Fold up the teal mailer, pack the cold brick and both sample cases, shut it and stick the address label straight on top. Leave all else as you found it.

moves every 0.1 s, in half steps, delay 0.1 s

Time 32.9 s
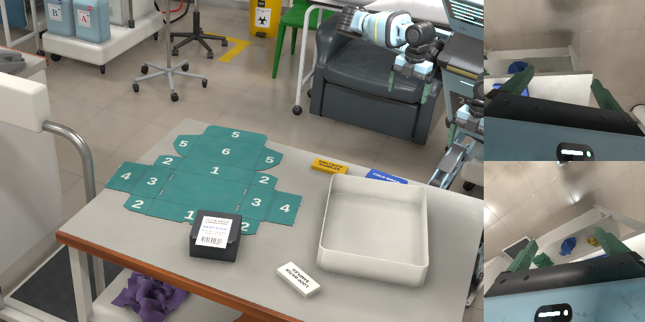C533 R646737716499600501575501434110e605699780 L682750656500600500575501434110e754707629

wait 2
B501498501
B503496501
B504493502
B505491503
B506489503
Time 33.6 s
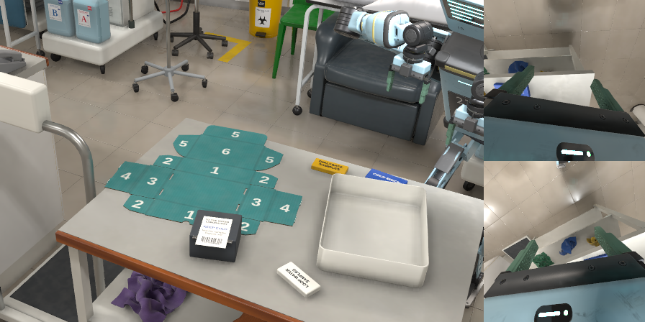C533 R644737716499600501575501434110e603699779 L680750656500600500576501435110e753707630

B507488503
B508486504
B509484505
B511482506
B512480506
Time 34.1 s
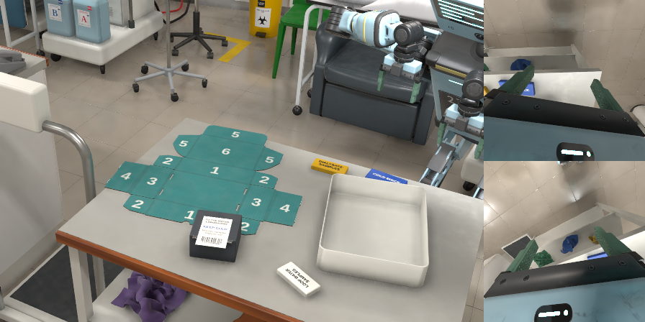C533 R636737716499600501576501436110e595699779 L673750657500600500577501436110e747707631

B513478507
B513476507
B514474508
B516473508
B517472509
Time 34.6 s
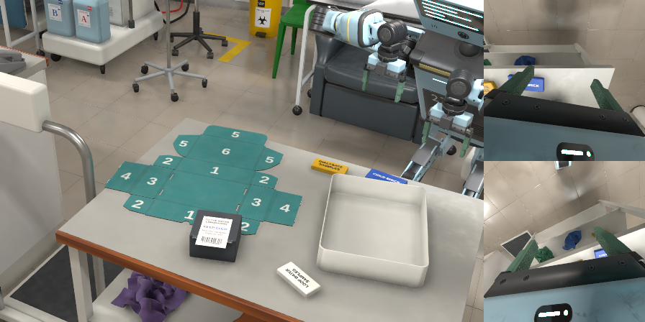C533 R623737716499600501578501438110e580699778 L662749658500600500578501438110e736707634

B517471509
B518469509
B519467510
B520466510
B520465511
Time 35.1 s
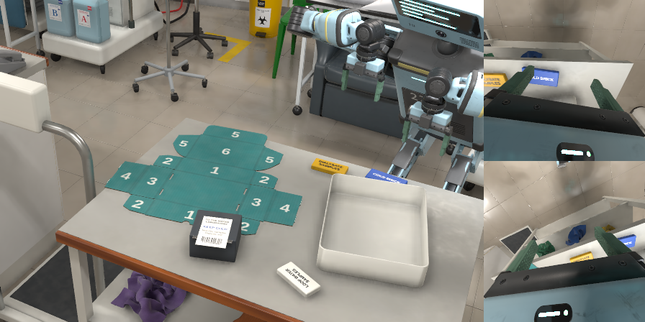C533 R605737715499600500580501441110e561699775 L646750658500600500581501441110e722707637

B521465511
B522464511
B522463511
B522462512
B522461512
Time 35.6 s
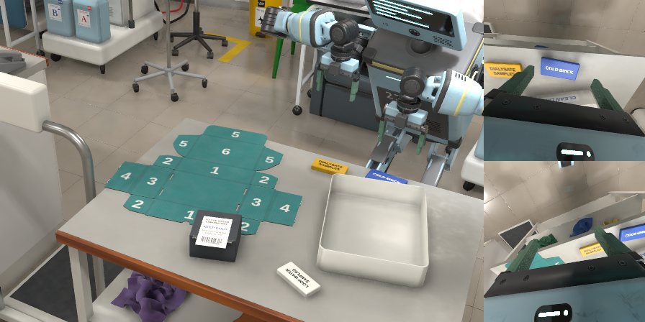C533 R585737713499600501583501444110e538699771 L628750658500600500583501444110e704707640

B523461512
B523460512
B523460512
B524460512
B524460512
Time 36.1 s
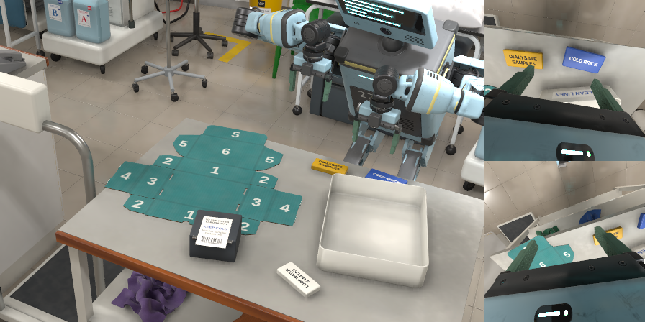C533 R562737710499600500585501448110e513699766 L608750657500600500586501448110e685707643

B523460512
B523461512
B523461512
B523461512
B523461512
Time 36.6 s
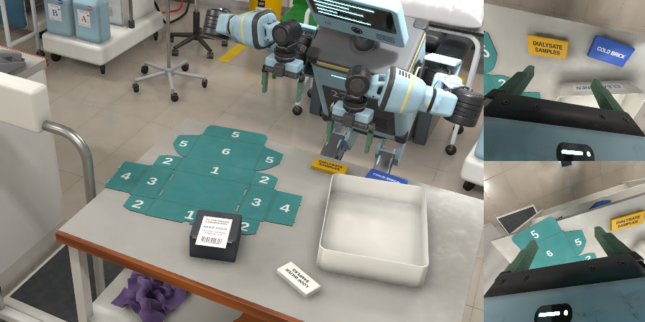C533 R540737706499600500588501452110e488699760 L588750655500600500588501452110e666707645

B522462512
B522463511
B521464511
B521465511
B520465510
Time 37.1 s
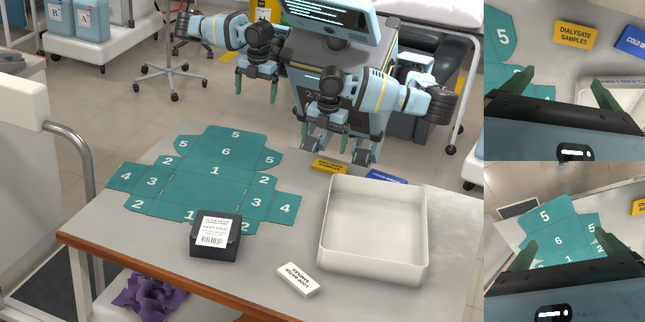C533 R519737701499600500590501456110e465699753 L569750652500600500590501456110e648707646

B519466510
B519468510
B518469510
B517470509
B517472508
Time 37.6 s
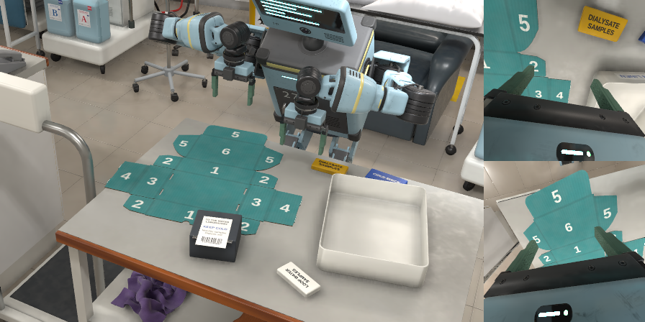C533 R501737696499600500591501459110e445699746 L553750649500600500592501460110e631707646

B516473508
B515475508
B513477507
B512478506
B512480506
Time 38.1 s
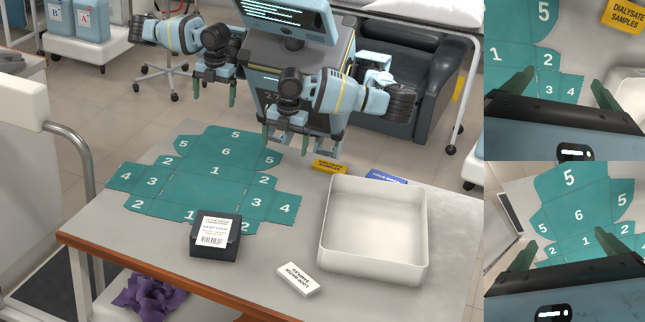C533 R487737692499600500593501462110e429699739 L540750647500600500593501462110e618707645

B511482506
B509484505
B508486504
B507488504
B506489503
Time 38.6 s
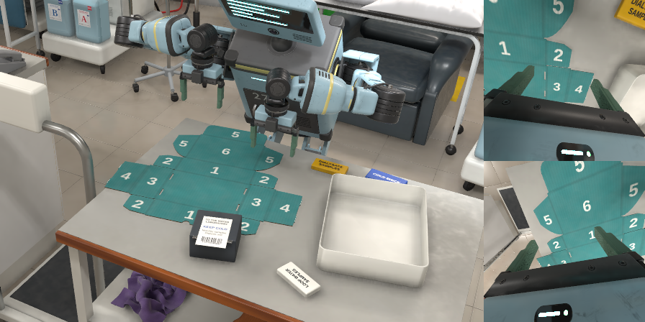C533 R478737689499600500593501464110e418699735 L532750645500600500593500464110e610707645

B505491503
B504494502
B502496501
hold
hold
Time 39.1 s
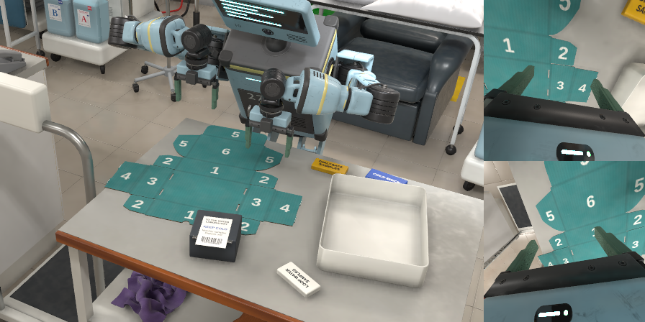C533 R475737687499600500594501465110e414699733 L529750644500600500594501465110e606707644

hold
hold
hold
hold
R475514490500498500481 L484512510500498500483
R450530480500496500460 L467524517500494500462
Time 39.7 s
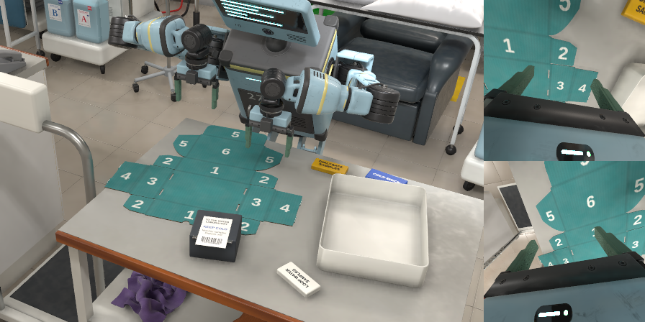C533 R475737688499600500593501465110e414699733 L529750644500600500594501465110e606707645

R433540474500496500460 L454530523500492500500
R429542471498496500460 L452530525500492500462
R429542471498496500463 L458530524500494500500
R429542473500496500460e482528526 L465526521498494500500
R429542473500496500468e487524520 L478516513
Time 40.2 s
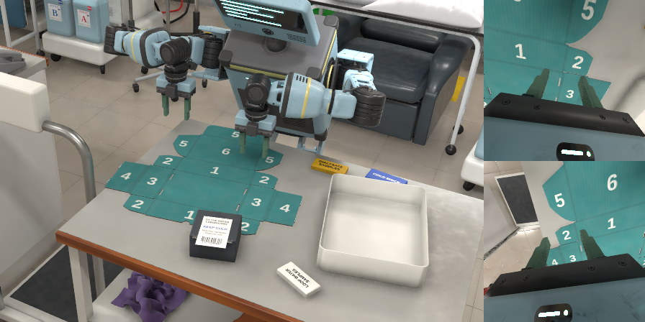C533 R460746682500600500595500468058e408709739 L519756650500600500595500470057e596710644

R431540472498496500463e489522517
R437538472498496500500
R445534478500496502500
R466520487
R488506496
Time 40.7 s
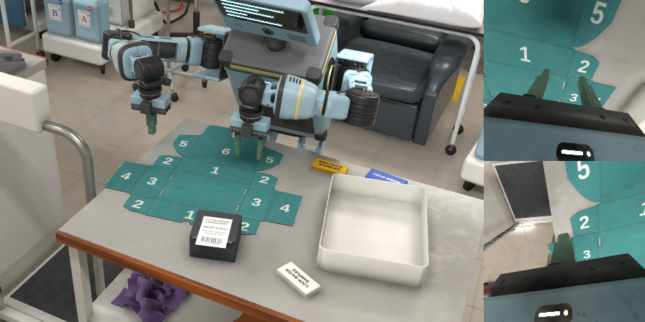C533 R441757674500600500596500472000e405715743 L516759652500600500596500472055e593711644

R500500500
hold
R502506498 L500508498
R501544490 L501546496
R502582484e499516496 L503584494e503538492
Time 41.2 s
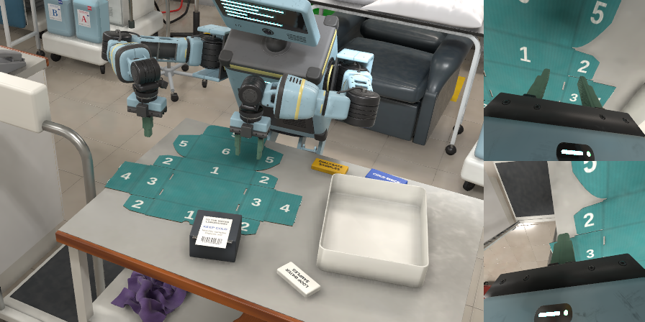C533 R438760673499600500596501472000e405716743 L516760652500600500596500472055e593711644

R503590482e500530488 L503588494e503538494
R502574486 L503570496
R501554492498500498500 L500550500
R500530498 L500532500
R500516500500500500500 L500524500
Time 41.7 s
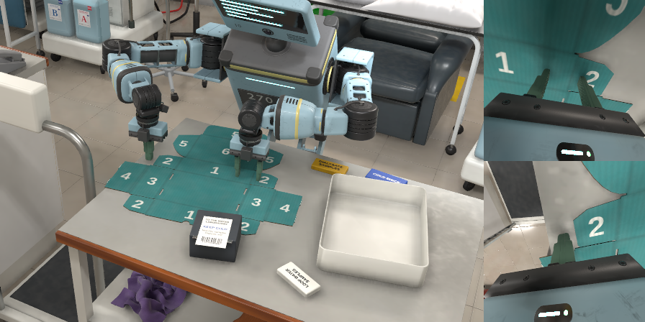C533 R439779670500600500596501472000e405723740 L516778651500600500596500472055e594720642

hold
hold
R517510496 L500520500
R529506494 L500516500
R529504494
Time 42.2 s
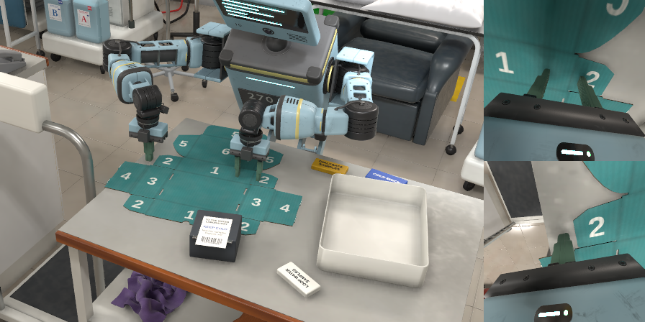C533 R439780670499600500596501472000e405723740 L516778651499600499596501472054e594720642

R515502496
R507496497
R507486497
R509478497
R509474497
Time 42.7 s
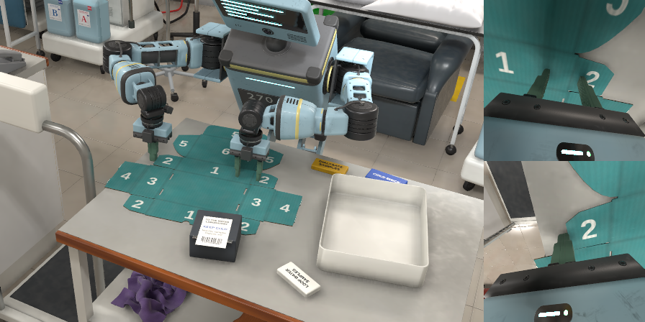C533 R442779669499600500596501472000e406723738 L516778651499600499596501472054e594720642

R511474496
R513472496
R517470494
R519468493
R521470493e508480489 Le498506500
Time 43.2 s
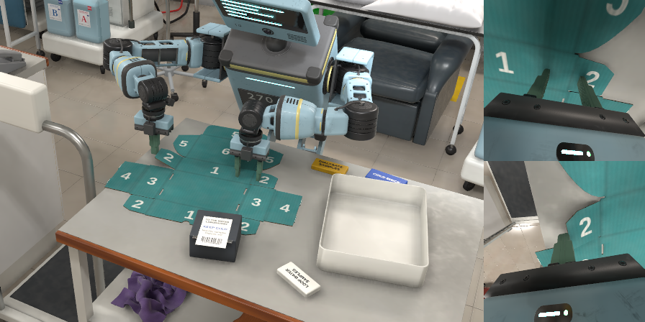C533 R444771668499600500596501472000e407720737 L516778651499600499596501472054e594720642

R524472491
R526474492
R528480490
R532492489
R536506487
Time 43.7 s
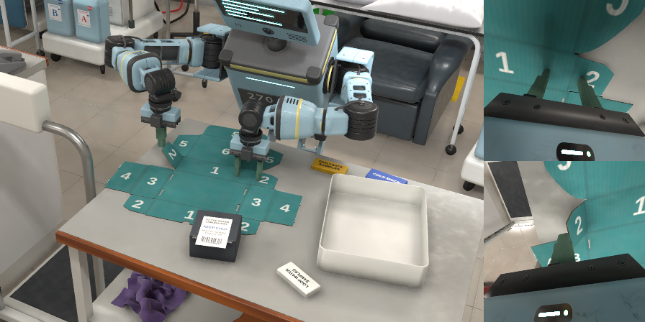C533 R450764667500600500596500472000e409716733 L516778651499600499596501472054e594720642

R538514487
R541512486
R541510486
R540512488
R538516487
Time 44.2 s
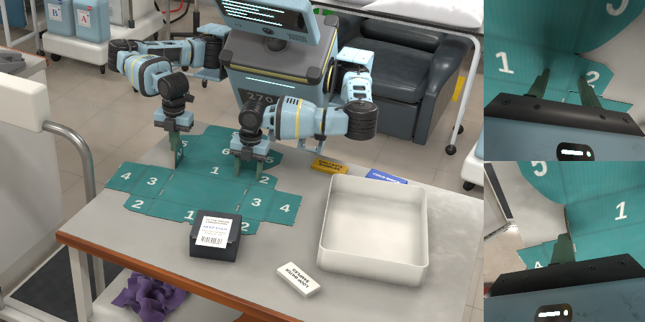C533 R461766664500600500596500472000e413716726 L516778651499600499596501472054e594720642

R534522487e516500474
R530526488
R526530492
R519536493
R513538494 L502512500500500498488
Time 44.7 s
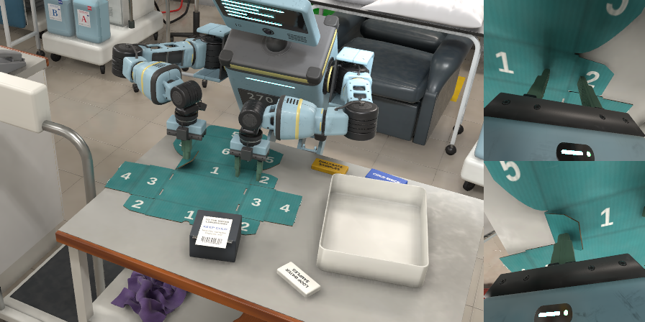C533 R470772661500600500596500472000e417718719 L516778651499600499596501472054e594720642

R507530497 L517492494
R502520498 L536474487500500498476
L560470481
R500508500 L580488476500500500478
L587500473
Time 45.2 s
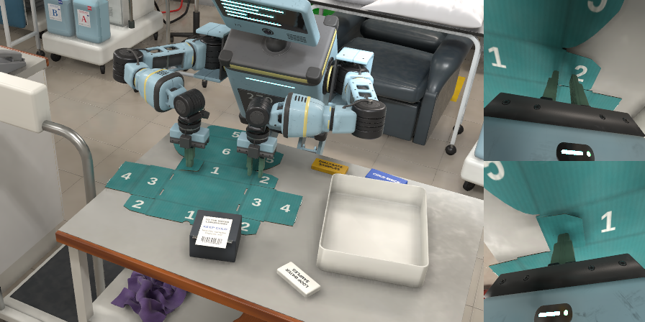C533 R472777660500600499596500472000e418721718 L524774648500600500596500472022e601718642

L578504475502500500492e579498510
L557514482e557506509
L534526489e534514505
L515530496
L502522498
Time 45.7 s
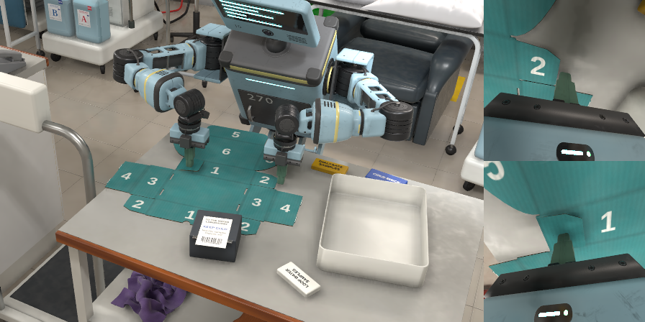C533 R472777660500600499596500472000e418721718 L541777643499600500596501472000e620721644

L500514500
hold
hold
L486510502
L475506504
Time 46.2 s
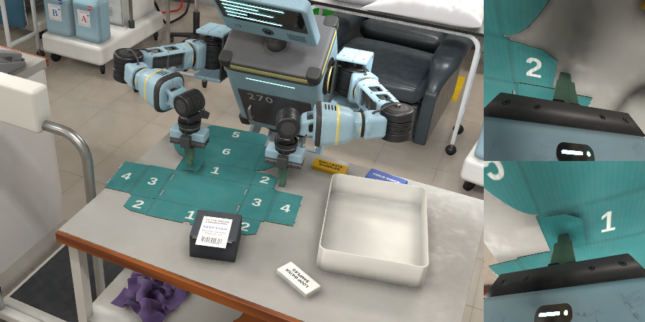C533 R472777660500600499596500472000e418721718 L542779643500600500596500472000e620721644

L475506506500500500500
L485504504
L490496502
L490488502
L488480502
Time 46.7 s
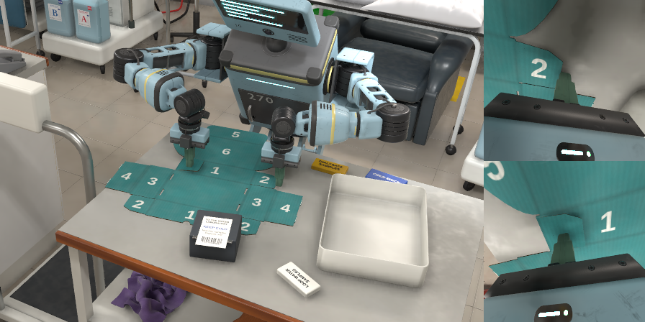C533 R472777660499600499596500472000e418721718 L540778643501600500596499473000e617721643

L488476502
L488472502
L485470504
L481470503
L479470505
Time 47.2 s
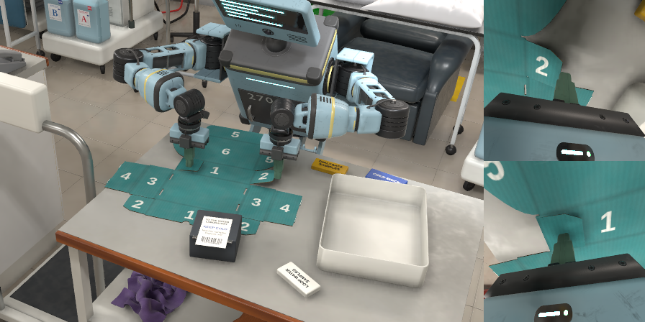C533 R471777660499600499596500472000e418721718 L538772644501600500596499473000e615718643

L475470506
L473472506
L473476506e476482500
L471482508e474484500
L466494509e468490499
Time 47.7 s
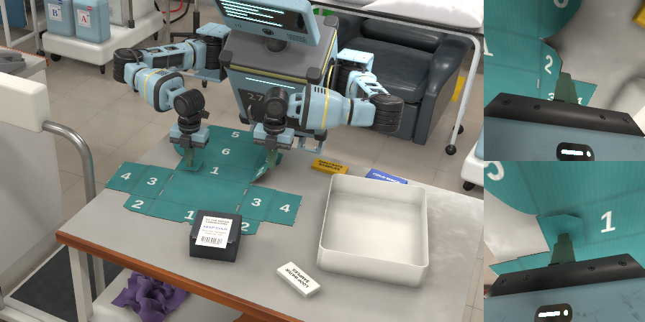C533 R471777660499600499596500472000e418721718 L533764645501600500596499472000e610714643

L462506511
L458514510
L456512510
L456510510
L458512512
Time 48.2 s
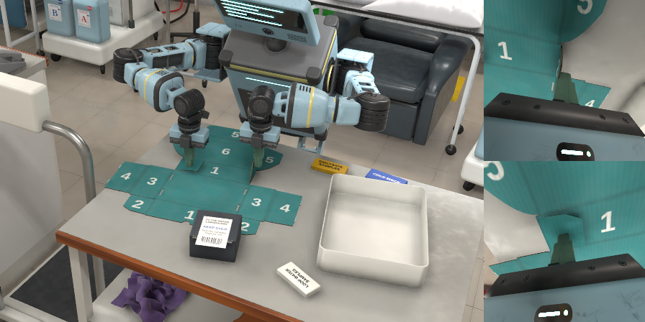C533 R471777660500600499596500472000e418721718 L522765648500600500596500472000e600713643

L462516511
L464520509
L469526507
L473532506
L479536505
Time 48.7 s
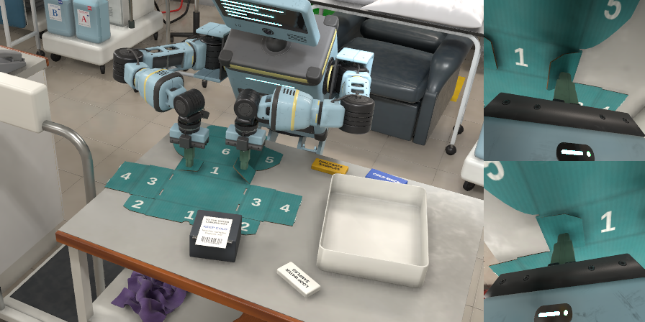C533 R471777660500600499596500472000e418721718 L512770651500600500596500472000e590716643

L485538504
L494528501
R502502500 L498514500
R502476500 L502480498
R498446502500500500510 L507446497500500500510e508464503
